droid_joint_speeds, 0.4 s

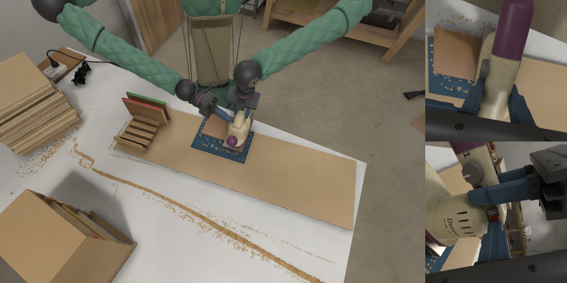R joints 98 36 -128 109 -48 -29 -129, 815 6 972, 60 77 -22, 14 17 98, 0. L joints 92 32 -102 99 -91 79 -138, 787 61 960, 1 0 -100, 42 91 0, 34. Torso joints 717. Base. Camera 1306 -75 1669, -49 1 -87, 8 100 -3

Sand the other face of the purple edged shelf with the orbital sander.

[-0.01, 0.09, 0.01, 0.03, -0.08, 0.04, 0.02, 1.00, 0.00, 0.00, 0.00, 0.00, 0.00, 0.00, 0.00, 0.78, 0.000, 0.000, 0.000, 0.002]
